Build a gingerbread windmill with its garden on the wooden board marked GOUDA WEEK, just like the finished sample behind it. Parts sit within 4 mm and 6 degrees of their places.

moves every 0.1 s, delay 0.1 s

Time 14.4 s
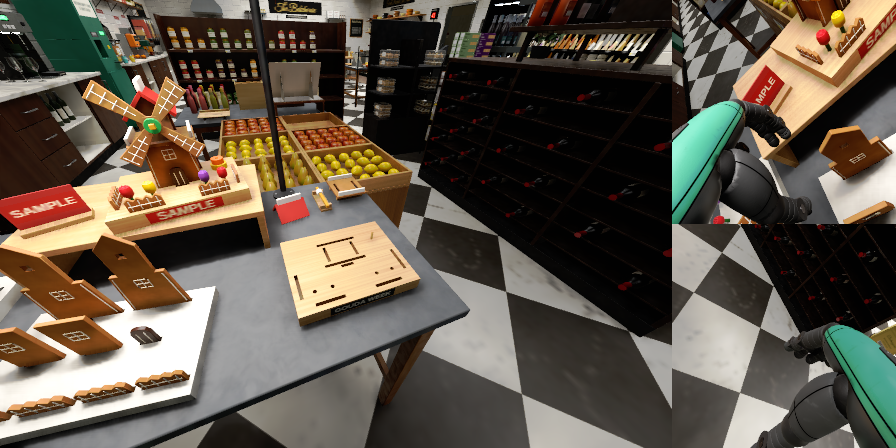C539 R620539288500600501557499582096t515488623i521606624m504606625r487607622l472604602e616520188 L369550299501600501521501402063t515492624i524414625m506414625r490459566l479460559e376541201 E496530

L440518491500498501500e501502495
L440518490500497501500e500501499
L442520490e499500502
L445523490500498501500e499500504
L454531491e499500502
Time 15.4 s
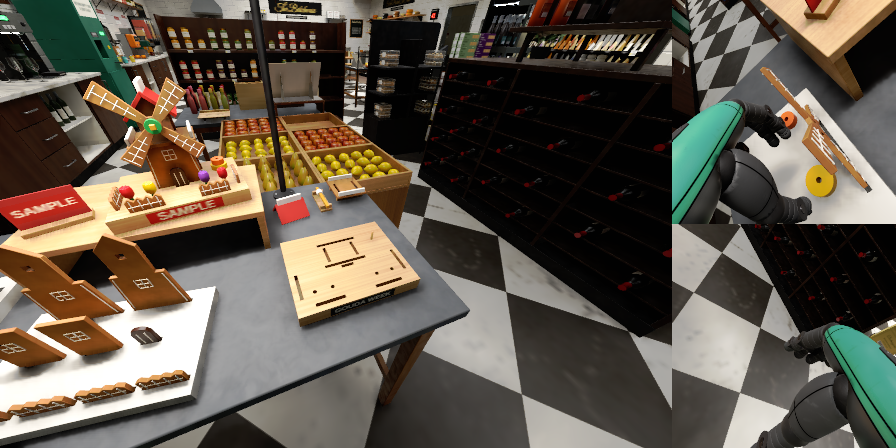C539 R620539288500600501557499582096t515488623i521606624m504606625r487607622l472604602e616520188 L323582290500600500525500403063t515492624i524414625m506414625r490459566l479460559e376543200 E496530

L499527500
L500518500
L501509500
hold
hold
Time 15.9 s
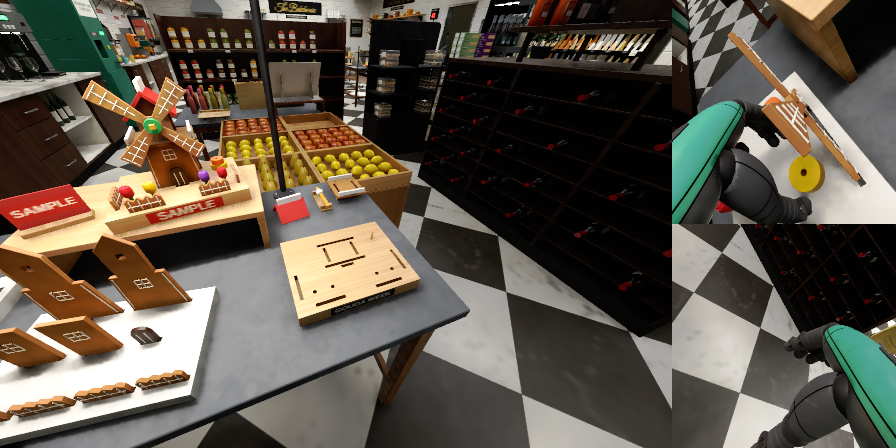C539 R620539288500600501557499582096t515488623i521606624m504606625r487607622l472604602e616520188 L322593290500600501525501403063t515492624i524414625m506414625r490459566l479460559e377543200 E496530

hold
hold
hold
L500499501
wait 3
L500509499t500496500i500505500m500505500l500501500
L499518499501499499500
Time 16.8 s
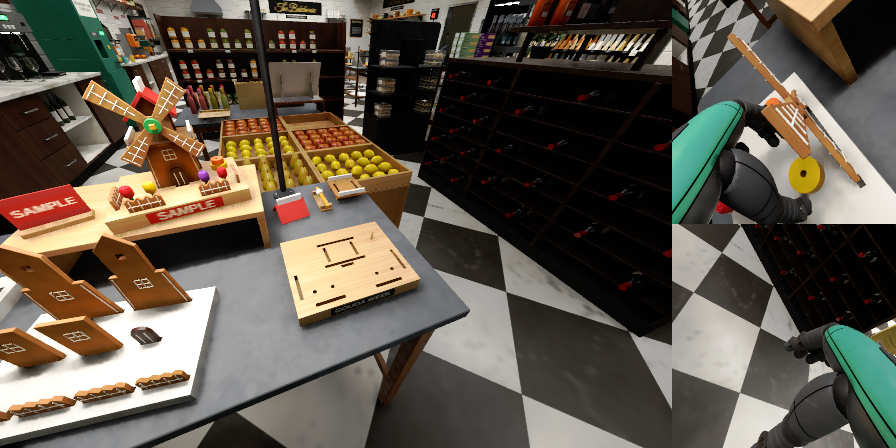C539 R620539288500600501557499582096t515488623i521606624m504606625r487607622l472604602e616520188 L322593291500600501525501403063t515492624i524414625m506414625r490459566l479460559e377543200 E496530

L499521499t500496500i500505500m500505500
L499518500t500496500i500505500m500505500e500504502
L500510500t500496500i500505500m500505500
L500503500t500496500i500505500m500505500
Lt500496500i500505500m500505500
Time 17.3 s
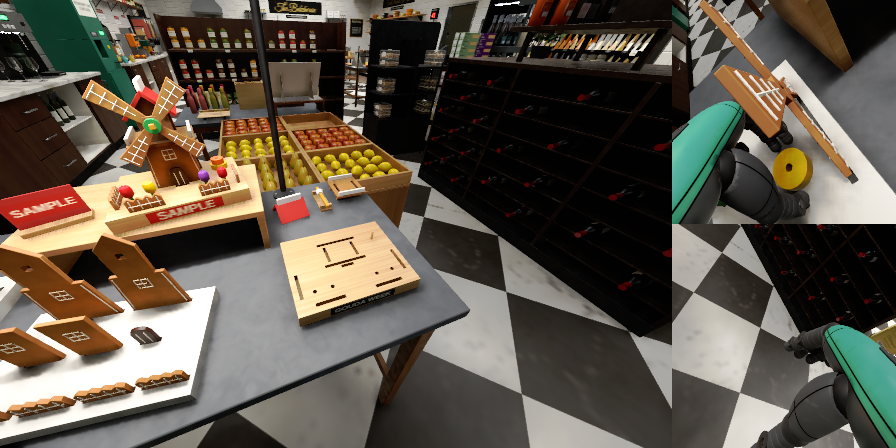C539 R620539288501600501557499582096t515488623i521606624m504606625r487607622l472604602e616520188 L322601290501600501526501403049t515486625i524422625m506422625r490459566l479461559e377544200 E496530

Lt500496500i500505500m500505500
Lt500496500i500505500m500505500
Lt500496500i500505500m500505500
Lt500495500i500505500m500505500
Lt500499500i499500500m500501500
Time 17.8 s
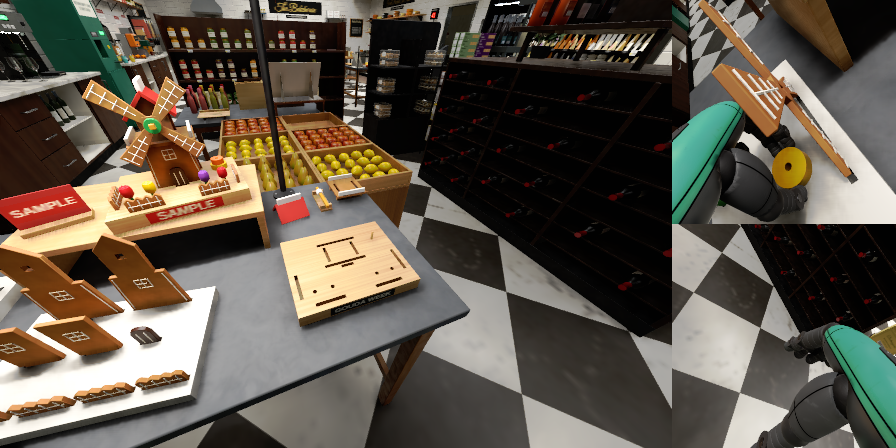C539 R620539288500600501557499582096t515488623i521606624m504606625r487607622l472604602e616520188 L322601290501600501526501404037t515481625i524430625m506430625r490459566l479461559e377544200 E496530

Lt500495499i499501499m500502499r500500499
Lt500490498i499503499m500503498r500500497l500499498
Lt500488498i500506499m500505498l501500497
Lr500500497l501500497
Lt501489498i500507499m500506498r500500497l501500497
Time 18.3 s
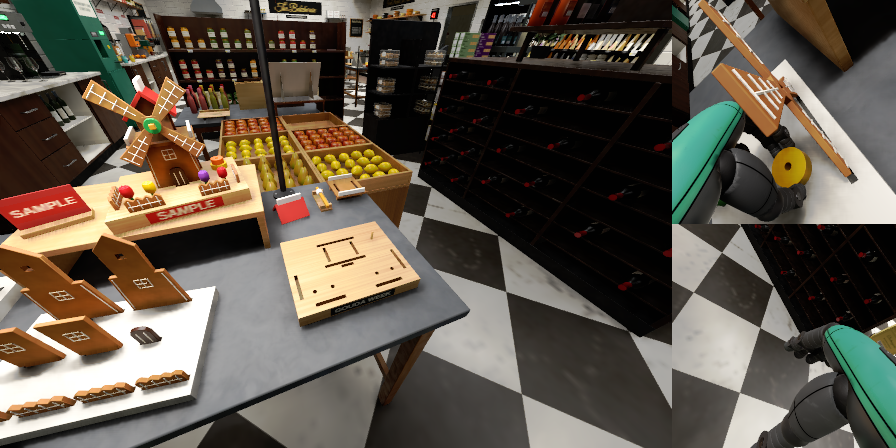C539 R620539288500600501557499582096t515488623i521606624m504606625r487607622l472604602e616520188 L322601290501600501526501404034t515479624i523430625m506431625r490459564l479461558e377544200 E496530

hold
L500498500t501489498r500500497l500500498
L500488500
L500476500r499500497l500500498
L501463501
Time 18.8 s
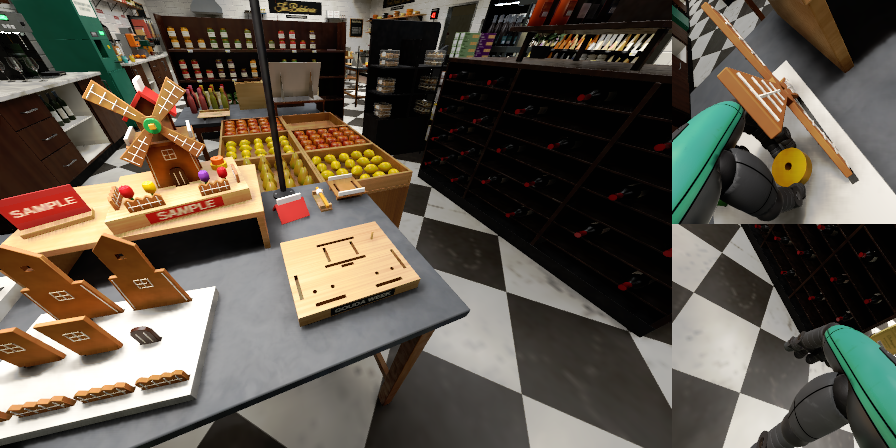C539 R620539288501600501557499582096t515488623i521606624m504606625r487607622l472604602e616520188 L322599290501600502526501404032t515478624i524432625m506432625r491460560l479461554e377544200 E496530

L502453501
L504444502m500505499r500499498l500499499
L506438504e498496508
L510436507e496496512
L515436509r500498499l500499499
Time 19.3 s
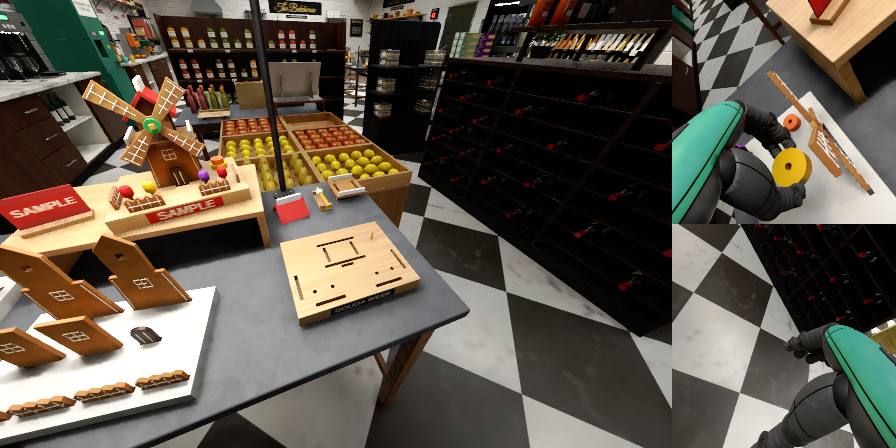C539 R620539288501600501557499582096t515488623i521606624m504606625r487607622l472604602e616520188 L323574291501600502526501404031t515478624i524432625m506432625r490459557l479460552e376542201 E496530

L522440513
L529444516
L538455521
L545468524
L551483528
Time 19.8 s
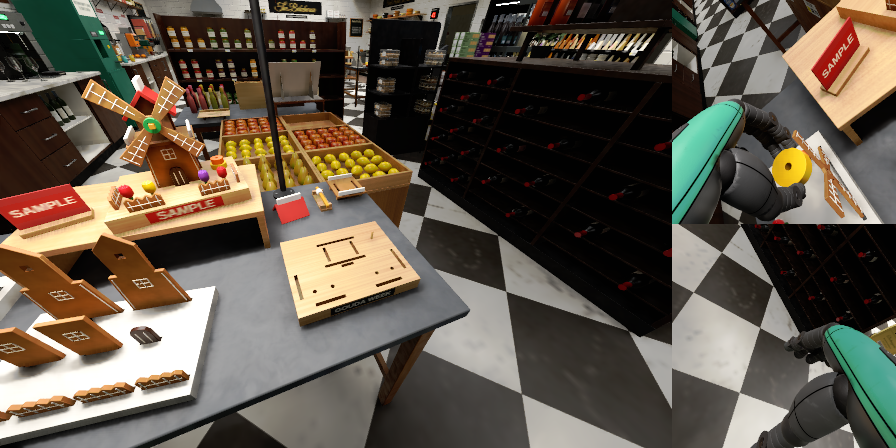C539 R620539288501600501557499582096t515488623i521606624m504606625r487607622l472604602e616520188 L334547296501600502526502404031t515478624i524432625m506432625r490457556l478459551e374538209 E496530

L556494529
L558503529500501500500
L558509529500502500500
L558513528500503499500
L559514526500503499500t502489498l500499500
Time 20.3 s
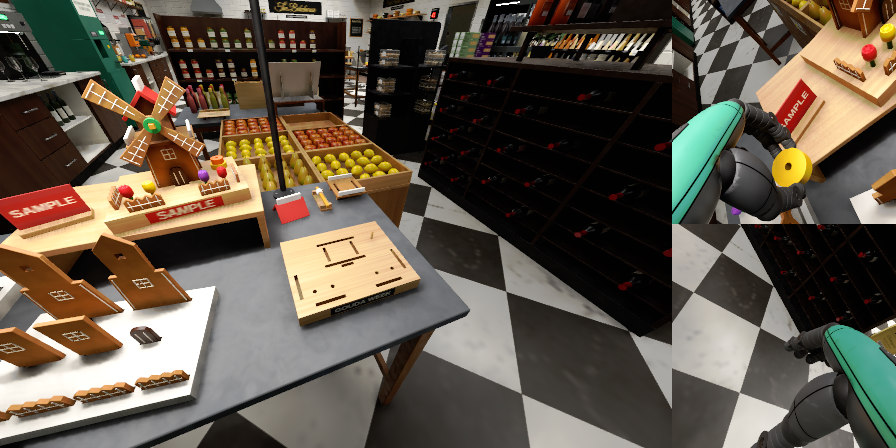C539 R620539288501600501557499582096t515488623i521606624m504606625r487607622l472604602e616520188 L365542312500600501525501403031t515478624i524432625m506432625r490457556l478459551e374535215 E496530

L559513525
L560512524500503500500
L561511523500503500500e502492529
Re499497499 L561510522500503500500e504489531
L561510521500503499500e506488534
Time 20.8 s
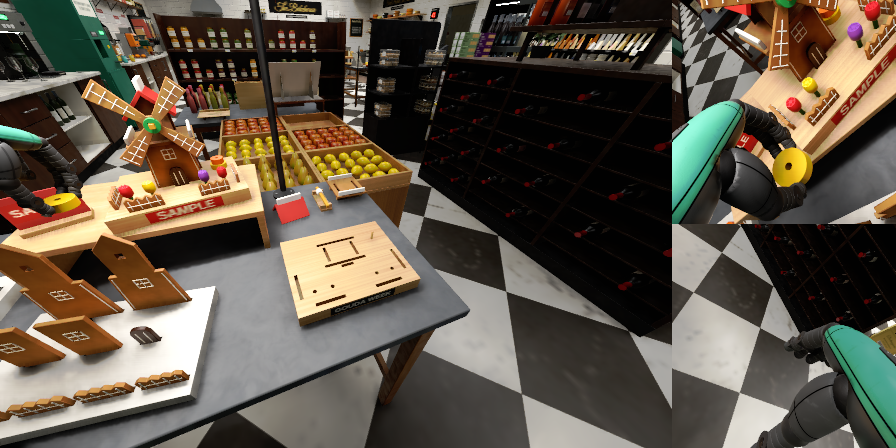C539 R620539288501600501557499582096t515488623i521606624m504606625r487607622l472604602e616520188 L393549324500600501521501402031t516478624i524432625m506432625r490457556l478458551e374532227 E496530

L561511520500503500500
L562511520500503500500
L562511519501504500500
L561512517e518491540
L561513516500503499500e523489541
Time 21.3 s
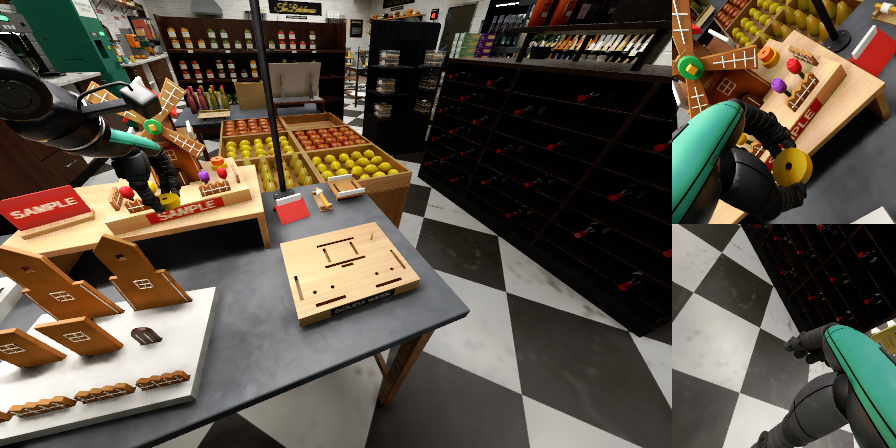C539 R620539288501600501557499582096t515488623i521606624m504606625r487607622l472604602e616520188 L429555337500600500515500401031t516478624i524432625m506432625r490457556l478458551e380528248 E496530

L561514517500503500500
L561517517501503500500
L561520516501502500500
L560520515501502500500e537500538
L560521515e541501536
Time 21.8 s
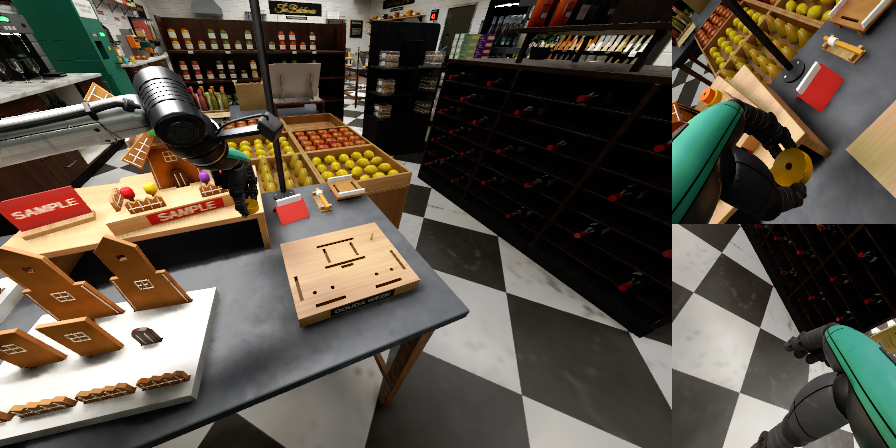C539 R620539288501600501557499582096t515488623i521606624m504606625r487607622l472604602e616520188 L461564346501600500510500401031t516478624i524432625m506432625r490457556l478458551e394525270 E496530

L559521515e544503533
L559522514e547506530
L559522514e552506527
L559522515e554509523
L559520515e556510518
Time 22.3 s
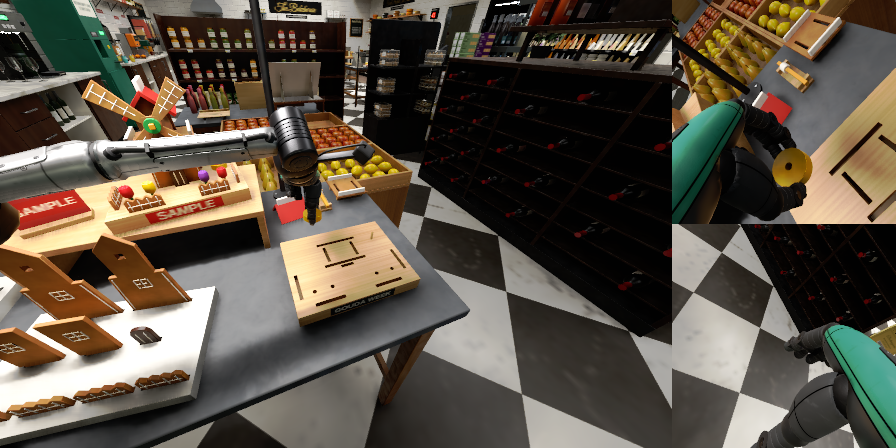C539 R620539288501600501557499582096t515488623i521606624m504606625r487607622l472604602e616520188 L492575353500600500509500400031t516478624i524432625m506432625r490457556l478458551e419526287 E496530

L555520514e555512513
L550517513e553511508
L541515511e544511503
L533512509e535513500
L523510507e525514499
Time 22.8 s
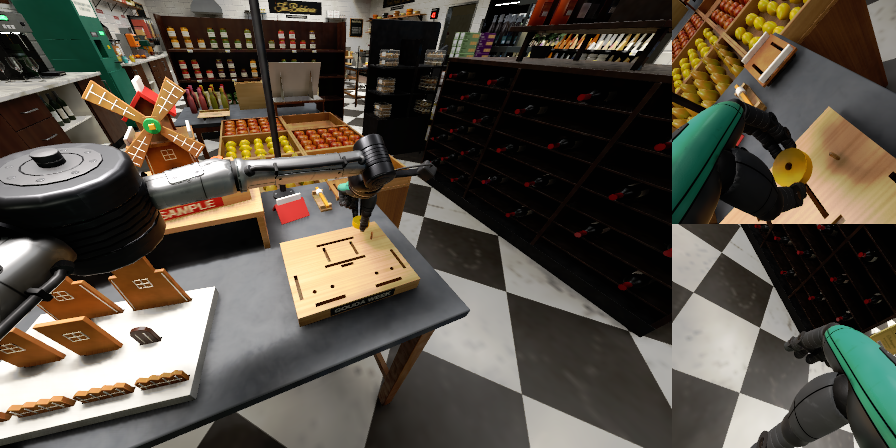C539 R620539288501600501557499582096t515488623i521606624m504606625r487607622l472604602e616520188 L518585359501600499509499400031t516478624i524432625m506432625r490457556l478458551e447532293 E496530

L514509504e515513498
L505504503
hold
L499500500
hold
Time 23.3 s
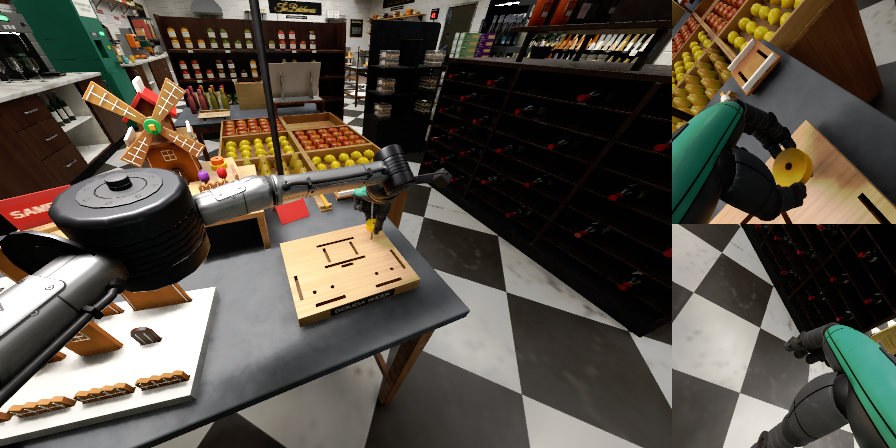C539 R620539288500600501557499582096t515488623i521606624m504606625r487607622l472604602e616520188 L527589362501600500509500400031t516478624i524432625m506432625r490457556l478458551e455537293 E496530

hold
hold
L500501500502500499500
L499503500504501499500
L498505499505501498500
L498506500505500498500
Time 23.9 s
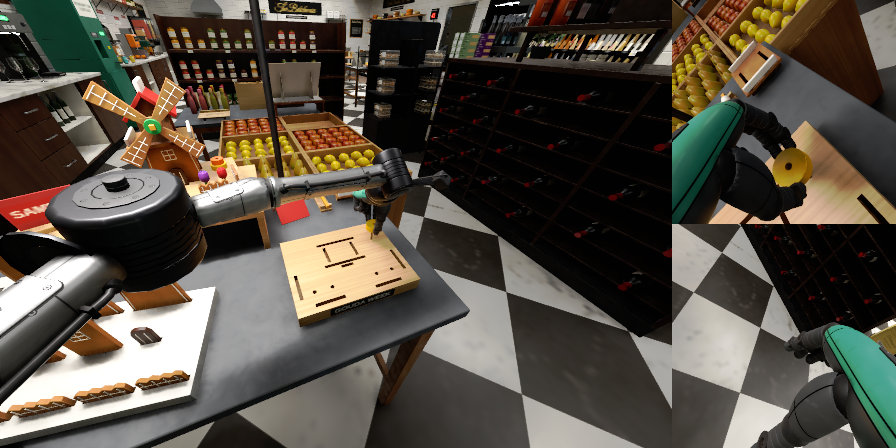C539 R620539288500600501557499582096t515488623i521606624m504606625r487607622l472604602e616520188 L527590362502600503509502400031t516478624i524432625m506432625r490457556l478458551e454537293 E496530

L499506499505500498500e493509501
L500505499e495511500
L500503500e498510500
L500504500t500489498m500504499
L500505500
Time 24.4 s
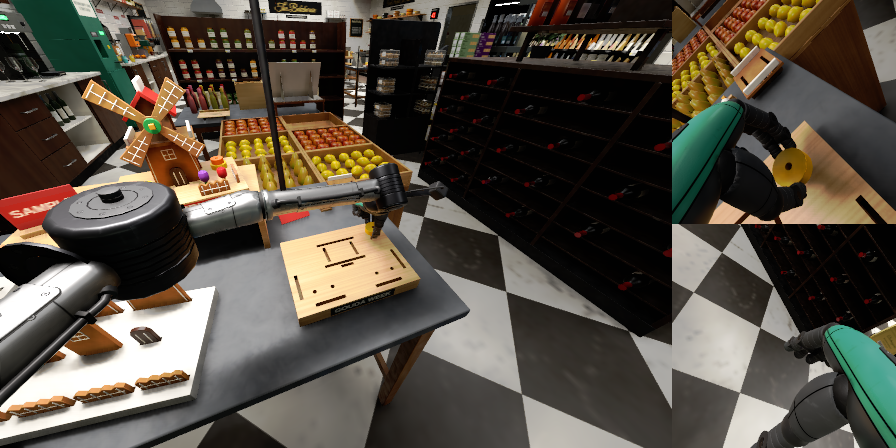C539 R620539288501600501557499582096t515488623i521606624m504606625r487607622l472604602e616520188 L527592362504600509509509401031t516478624i524432625m506432625r490457556l478458551e451541293 E496530

L500505500
L500506500
L500506500
L500506500
L500505500
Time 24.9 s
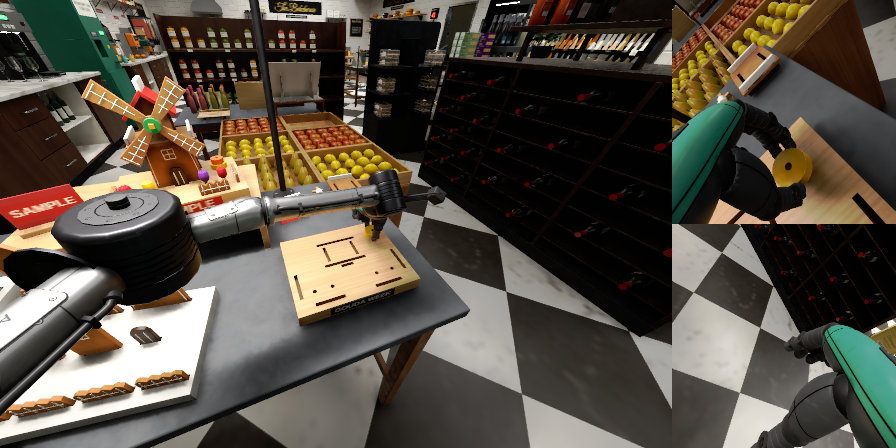C539 R620539288500600501557499582096t515488623i521606624m504606625r487607622l472604602e616520188 L527595362504600509509508401031t515478624i524432625m506432625r490457556l478458551e451543293 E496530

L500505500
L500505500
L500506500
L500506500
L500505500
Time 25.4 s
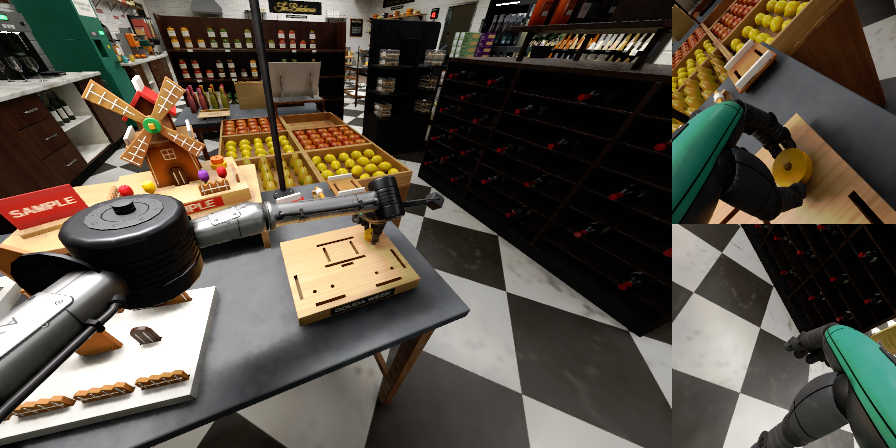C539 R620539288500600501557499582096t515488623i521606624m504606625r487607622l472604602e616520188 L527598362504600509509508401031t515478624i524432625m506432625r490457556l478458551e451544293 E496530

L500500500
hold
hold
hold
hold
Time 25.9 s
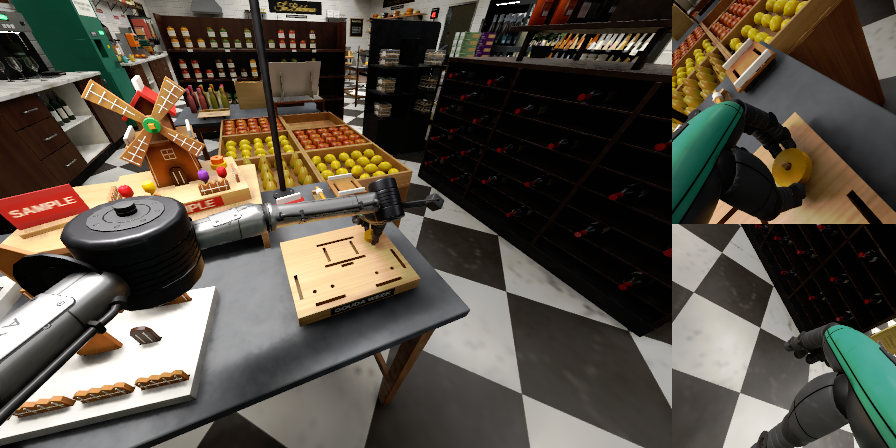C539 R620539288500600501557499582096t515488623i521606624m504606625r487607622l472604602e616520188 L527599362504600509509508401031t515478624i524432625m506432625r490457556l478458551e451545293 E496530

hold
Lt501493499i499504499m500503499
Lt500498500i500501500m500501500
Lt500501500i500499500m500499500
Lt500501500i500499500m500498500
Lt500502500i500498500m500498500
Lt500502500i500497500m500498500
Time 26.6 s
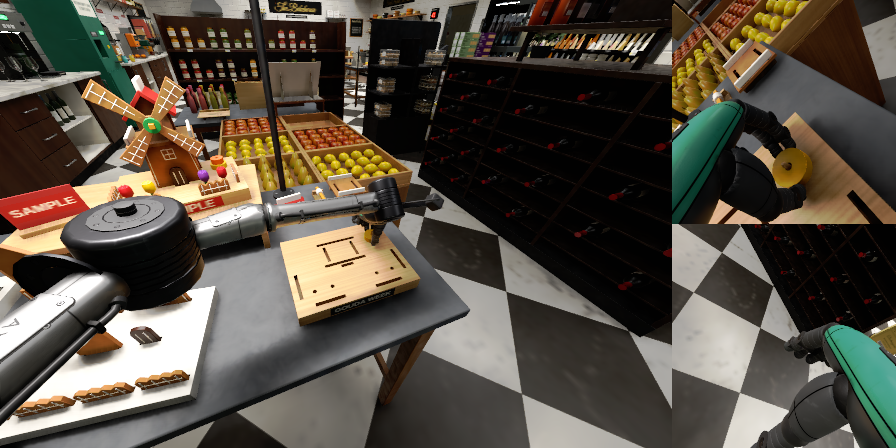C539 R620539288500600501557499582096t515488623i521606624m504606625r487607622l472604602e616520188 L527599362504600509509508401035t515480624i524430626m506430626r490457556l478458551e451545293 E496530

Lt500506500i500493500m500493500r500501502l500501501
Lt500511500i500491500m500490500r500500504l501502503
Lt500511500r500501503l501502506
Lt500510500r500502506l500500504
Ll500500502
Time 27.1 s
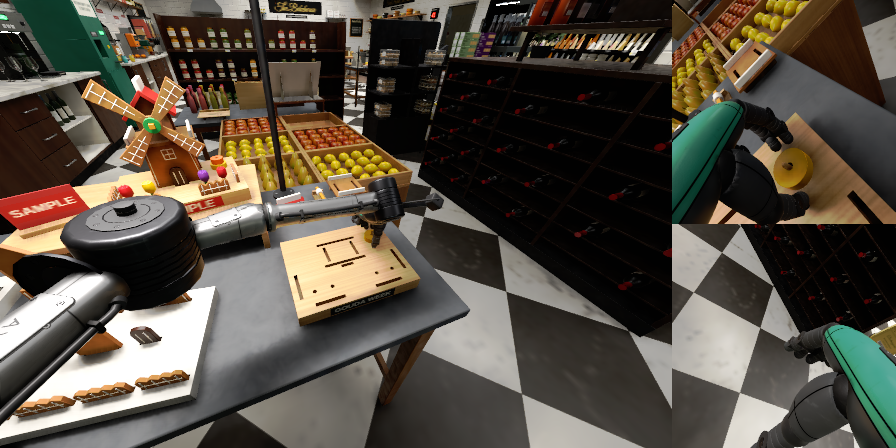C539 R620539288500600501557499582096t515488623i521606624m504606625r487607622l472604602e616520188 L527598362504600509509508401054t515489624i524421626m506420626r490458560l478460555e451545293 E496530

Lr500501505l500500502
Lr500500502
Lt500502500r500500502
Lt500501500l500500501
hold
Lt499500500
L500499500t500501500i499499500m500499500l501501501
L500492500
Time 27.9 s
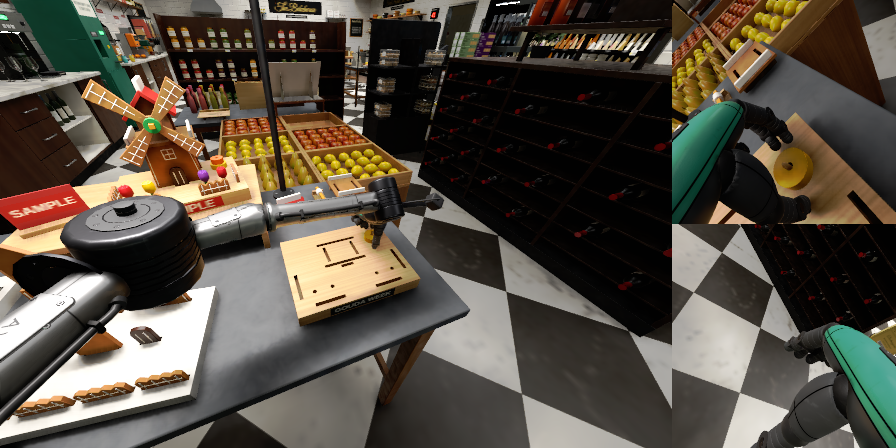C539 R620539288500600501557499582096t515488623i521606624m504606625r487607622l472604602e616520188 L527598362504600509509508401056t515491624i524420626m506419626r490460566l478460559e451545293 E496530

L498484500t500500501i500499500
L491482498t500497500
L481483496t500496500
L467482495
L456479493e455488497
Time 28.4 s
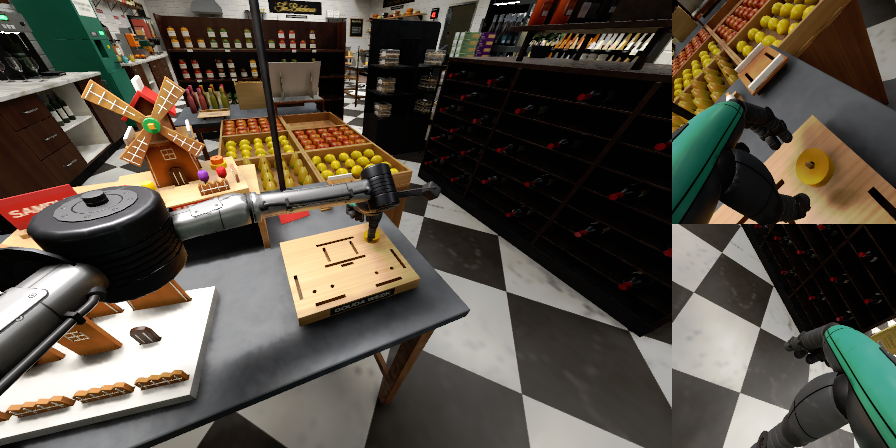C539 R620539288500600501557499582096t515488623i521606624m504606625r487607622l472604602e616520188 L522591361504599509509509401055t515489624i524419626m506418626r490460566l479461559e446542293 E496530

L446477491e447486493
L441475489499499500500e445487488
L439475489498498500500e447489483
L440473489498497501500e450489479
L440473489499496501500e453489476
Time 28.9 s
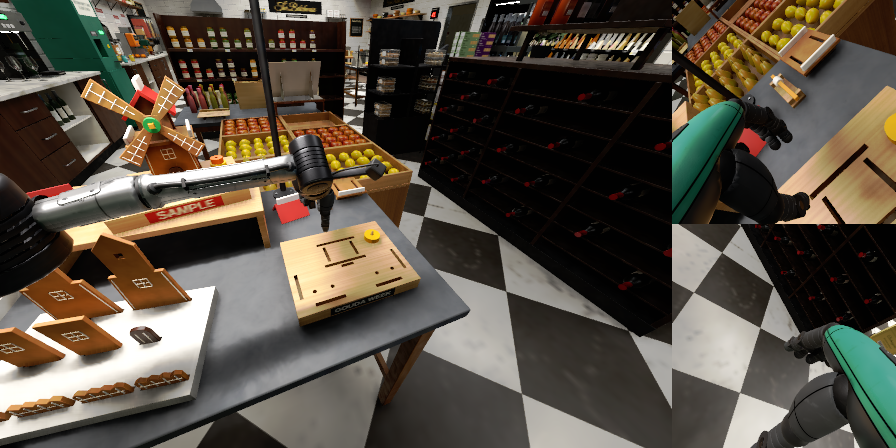C539 R620539288500600501557499582096t515488623i521606624m504606625r487607622l472604602e616520188 L493579356504599509511509401055t515488624i524419626m506418626r490460566l479461559e420536288 E496530

L440473489498496501500e457490474
L440473489498496500500e460489471
L440473488498495500500
L439474488498495501500
L439474488498495501500
